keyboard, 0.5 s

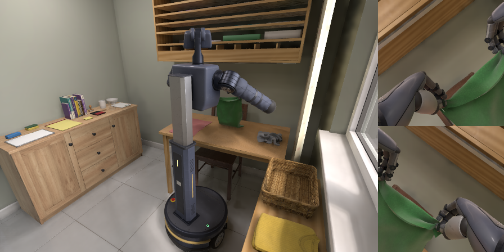R 439 437 1675, 16 81 57, 22 -59 78, 1, tips 15 43 124, 21 62 125, 4 56 129, -13 50 121, -28 52 109. L 264 436 1776, 38 81 45, -51 59 -62, 0, tips 13 -38 125, 21 -51 126, 4 -52 126, -13 -47 122, -28 -49 109. Base. Camera 788, -1 39 92, 100 3 0

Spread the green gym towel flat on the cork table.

R> a26 f47 s45 k9 j3 x1 L> a25 f47 s45 k7 j6
